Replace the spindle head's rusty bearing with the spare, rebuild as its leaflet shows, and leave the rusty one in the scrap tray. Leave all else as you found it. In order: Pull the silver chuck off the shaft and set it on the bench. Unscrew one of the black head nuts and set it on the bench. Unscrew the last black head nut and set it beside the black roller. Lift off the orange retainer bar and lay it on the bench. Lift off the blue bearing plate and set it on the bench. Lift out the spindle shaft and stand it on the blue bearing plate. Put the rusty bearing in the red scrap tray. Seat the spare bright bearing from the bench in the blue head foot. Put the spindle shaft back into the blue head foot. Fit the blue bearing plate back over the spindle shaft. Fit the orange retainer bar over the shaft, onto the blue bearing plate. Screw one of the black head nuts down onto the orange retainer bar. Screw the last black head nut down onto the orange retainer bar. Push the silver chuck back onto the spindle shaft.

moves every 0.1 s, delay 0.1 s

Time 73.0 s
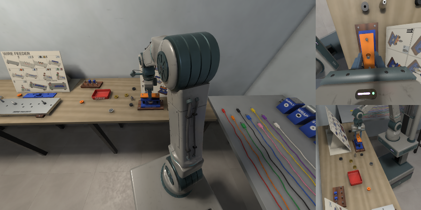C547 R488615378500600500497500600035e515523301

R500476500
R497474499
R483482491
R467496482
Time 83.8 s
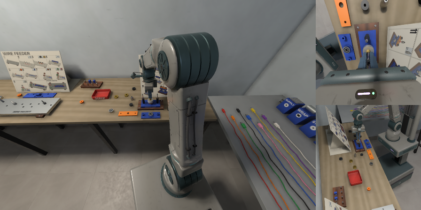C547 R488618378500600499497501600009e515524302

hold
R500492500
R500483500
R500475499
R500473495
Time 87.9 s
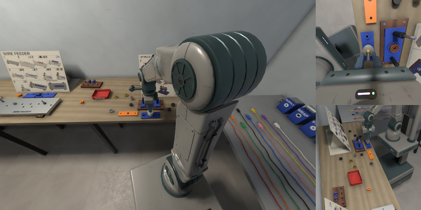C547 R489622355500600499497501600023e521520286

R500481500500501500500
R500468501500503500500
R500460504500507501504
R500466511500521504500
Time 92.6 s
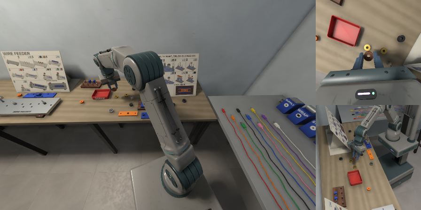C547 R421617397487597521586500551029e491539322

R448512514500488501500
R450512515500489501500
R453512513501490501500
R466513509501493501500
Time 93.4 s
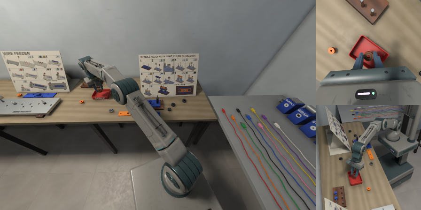C547 R391626405483597518572500570029e468570336

R501499500
hold
R500501500
R501508500
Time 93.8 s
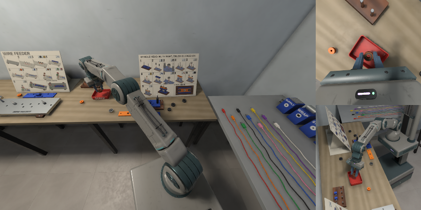C547 R391626405482597518572500570029e468570336

R502516501
R502520501
R502518500
R501513500
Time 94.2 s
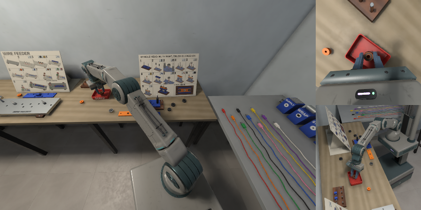C547 R391633405482597518572500570029e468570337

R500508500
R500504500
hold
hold
R500500500
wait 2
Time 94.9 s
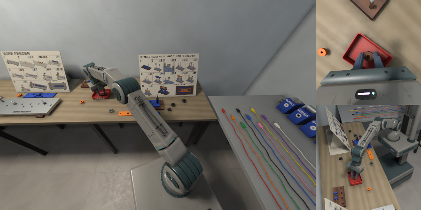C547 R391636405482597518572500570029e468570337

hold
R500500500500500500514
hold
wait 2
R500496500
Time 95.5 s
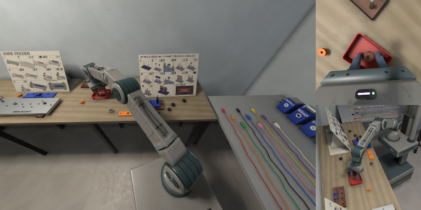C547 R391636405482597518572500570043e468570337

R501487499
R504477494499500499503
R512468484498500498500
R519467473497500497500
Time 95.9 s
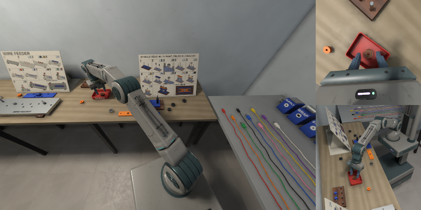C547 R393629403483597517572500570046e469568336

R526475464495500495500
R530487460494500494505
R531495458494500494500
R532499456494500495500
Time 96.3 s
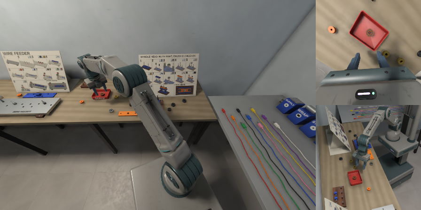C547 R404620388490599511572500570051e477552328

R532504456493500494500
R530510459494500494500
R526520463494500495500
R521526471495500496500
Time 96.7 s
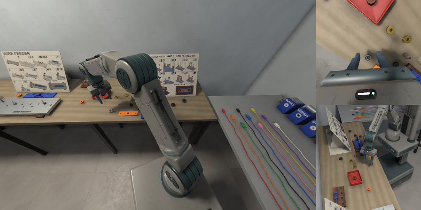C547 R417623370497600503572500570051e486540319

R512525484
R505519494
R501510498
hold
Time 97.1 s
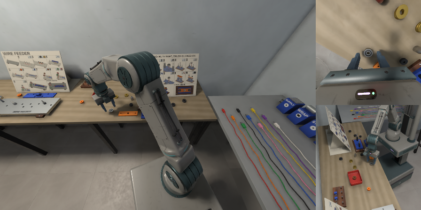C547 R422632364500600500572500569051e488538317

hold
hold
R501505500500500500496
R501509500500500500492
R501511500
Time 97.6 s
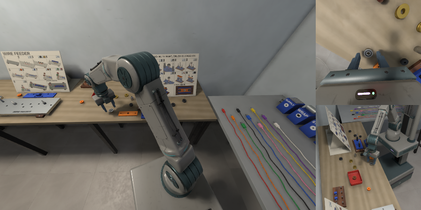C547 R422633364500600500572500570047e488538317

R501509499
R500506499
R500503500
hold
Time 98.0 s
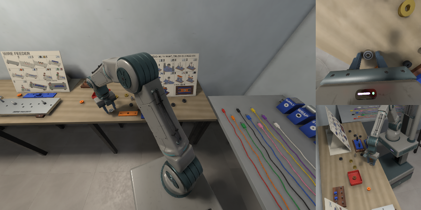C547 R422637363500600499572500570043e487539318

R500500500
R500500500500500500460
R500500500500500500460
R500500500500500500460
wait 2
R500500500500500500469
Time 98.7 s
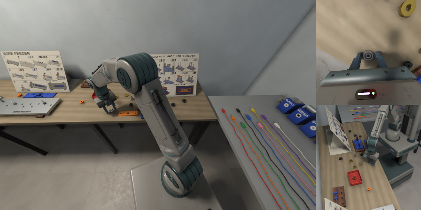C547 R422637363500600500572500569031e487539318

hold
hold
R502489500500499500500
R506479501500498500500
R518471504500494500500
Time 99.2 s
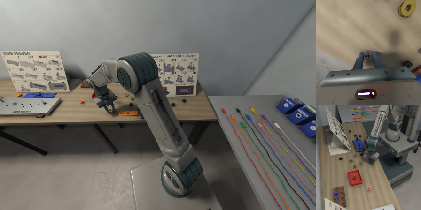C547 R423636363500600499572500570028e487538318

R530469507500489500500
R540471509500486500500
R545476509499484499500
R546479509499484499500
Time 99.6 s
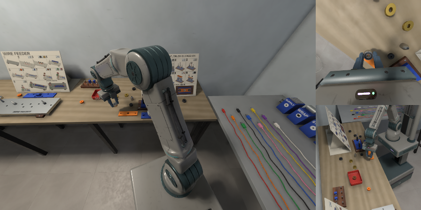C547 R434623366500600500561500579028e497532314

R546479510500484500500
R546478510500483500500
R547479510500483499500
R547480510500484499500
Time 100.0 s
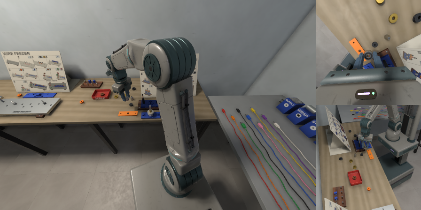C547 R454614371500600499539501592028e509527308

R547481510500483500500
R548487510500483500500
R548495510500483499500
R541512509500485499500
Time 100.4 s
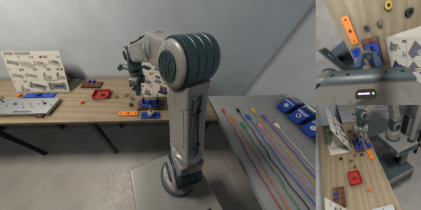C547 R474606375500600499515501599028e517523302

R532529507500488500500
R518541504500493500500
R507544501
R500536500
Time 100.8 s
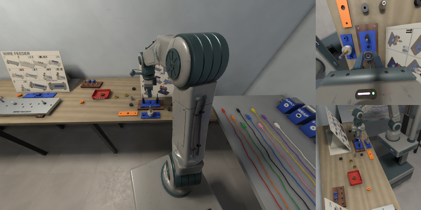C547 R488617378500600499497501600028e519524304

R500524500
R500511500
hold
hold
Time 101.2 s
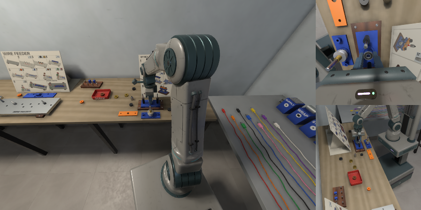C547 R488628378500600499497501600028e519525308

hold
hold
R500502500
R500504500
R500505500
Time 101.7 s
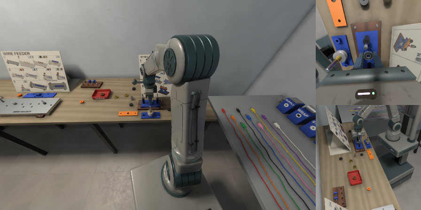C547 R488629378500600499497501600028e519526309

R500504500
R500504500
R500504500
hold
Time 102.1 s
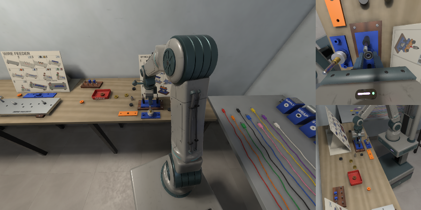C547 R488631378500600499497501600028e519526310

hold
hold
R500501500
hold
R500502500
hold
hold
R501501500500500500515
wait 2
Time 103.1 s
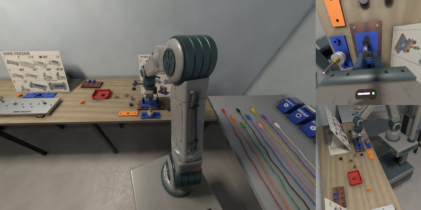C547 R488631378500600499497501600030e519526310

R500499499
R500492499
R500481498500500500480
R500469494
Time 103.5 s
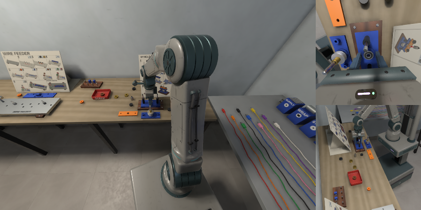C547 R488630378500600499497501600043e519526309

R500463488
R501465477
R501472467
R501480461
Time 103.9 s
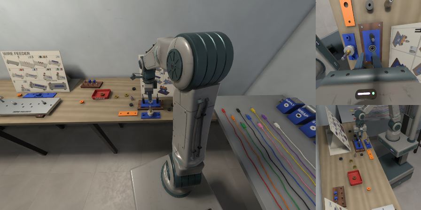C547 R488616372500600500497500600023e520522298

R501488461
R502497470
R501503481
R500504492
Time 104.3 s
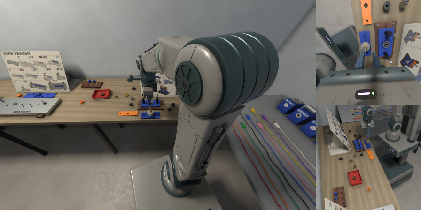C547 R489610357500600500497500600023e522519282

hold
hold
hold
hold
R500506500
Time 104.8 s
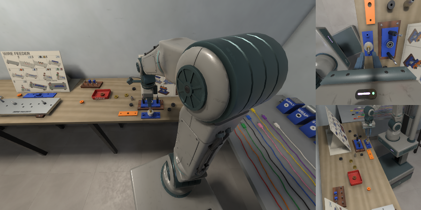C547 R489611355500600499497501600023e522519280

R500513500
R500519500
R501521500
R501519500
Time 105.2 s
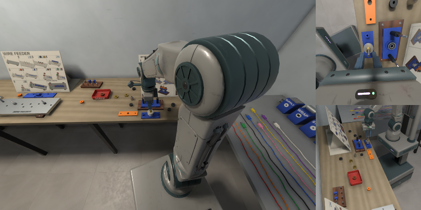C547 R489617355500600499497501600023e522519283

R500513500
R500507500
R500504500
hold
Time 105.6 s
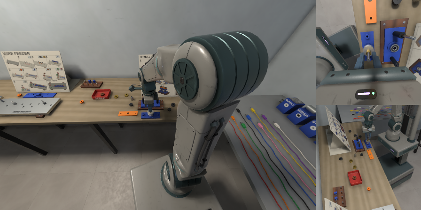C547 R489622355500600499497501600023e521520286

hold
R500500500500500500477
hold
hold
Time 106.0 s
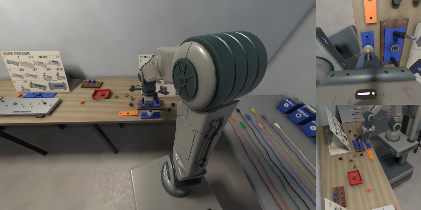C547 R489623355500600499497501600009e521520286

hold
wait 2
R500492500
R500483500
R500476500
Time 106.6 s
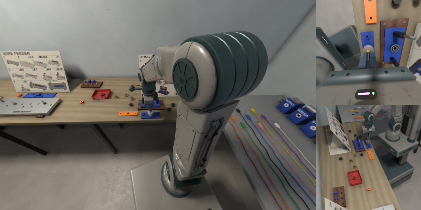C547 R489621355500600499497501600009e521520285

R500474505
R499479521
R498487538
R498494547
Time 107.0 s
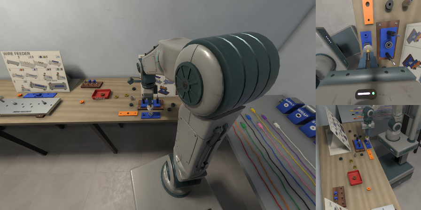C547 R489611359500600500497500600009e522520285

R499498545
R499503532
R499508518
R500506507
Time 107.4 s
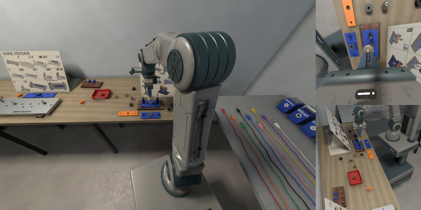C547 R488611376500600499497501600009e520523300

hold
hold
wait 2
R500501500
R499504500
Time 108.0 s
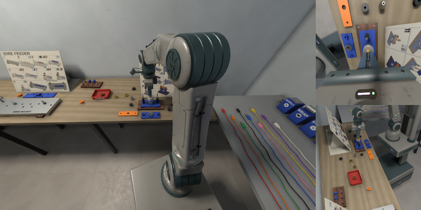C547 R488612378500600499497501600009e520523302

R500505500
R500505500
R500504500
R500505500
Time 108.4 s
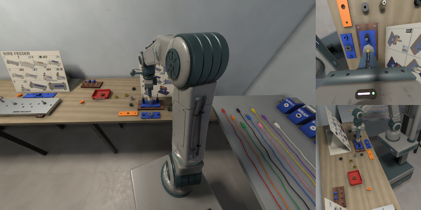C547 R488614378500600499497501600009e520523303

R500505499
R500505500
R500504500
R500505500
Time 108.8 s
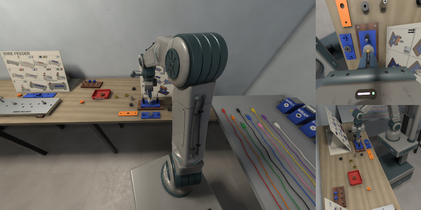C547 R488617378500600499497501600009e519524303

R500505500
R500504500
R500502500
R500500500
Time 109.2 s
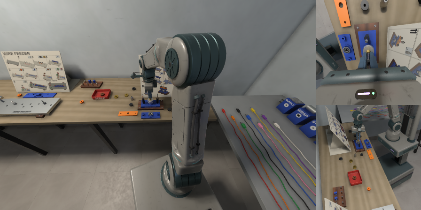C547 R488618378500600499497501600009e519524304

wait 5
R500500500500500500514
hold
hold
hold
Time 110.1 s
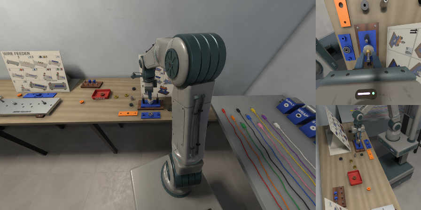C547 R488618378500600499497501600023e519524304

hold
R500493500
R500484500
R500472498
R501462496500500500519
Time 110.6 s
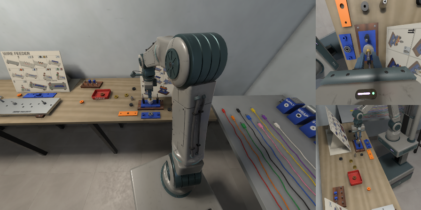C547 R488615378500600499497501600023e519524303

R501465485
R501477472500500500526
R501498464
R502518463
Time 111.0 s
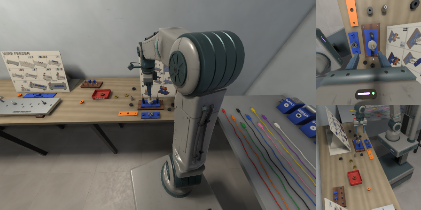C547 R488602372500600500497500600060e521521293

R502532468
R501539474
R500542482
R500542489
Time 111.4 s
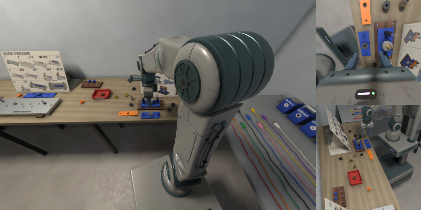C547 R489614358500600500497500600060e522520284

R501535495
R501525499
R500514500
hold
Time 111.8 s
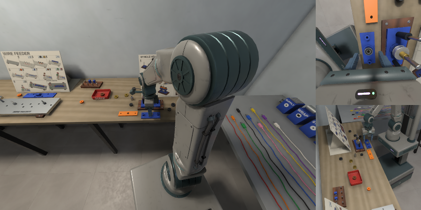C547 R489629355500600499497501600060e521520289

hold
hold
hold
R500508500
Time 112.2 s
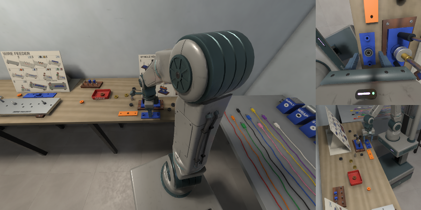C547 R489630355500600499497501600060e521520290

R500516500
R501519500
R501516500
R500510500
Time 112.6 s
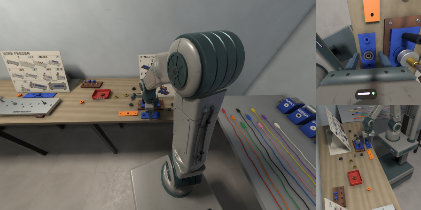C547 R489636355500600499497501600060e520521294

R500504500
R500501500
hold
hold
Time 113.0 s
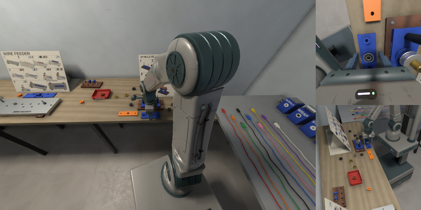C547 R489638355500600499497501600060e519522296

R500500500500500500460
R500500500500500500460
R500500500500500500460
R500500500500500500490
